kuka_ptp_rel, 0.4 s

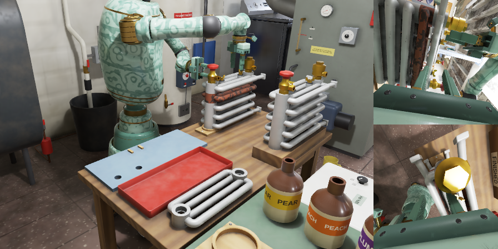R joints 104 5 -95 72 -118 106 -8, 530 12 261, 0 0 -100, 66 -75 0, 48. L joints 39 41 -83 132 -39 -53 10, 401 5 232, 76 -65 1, 1 2 100, 34. Torso joints 296. Base. Camera 422 -1513 631, -8 90 -42, 99 10 2

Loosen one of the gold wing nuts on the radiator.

R: PTP_REL {A1 -0.66, A2 8.16, A3 1.28, A4 11.23, A5 -1.90, A6 0.95, A7 2.74}
R: GRIP(48.3)
L: PTP_REL {A1 0.02, A2 0.03, A3 0.04, A4 -0.12, A5 -0.06, A6 0.13, A7 0.13}
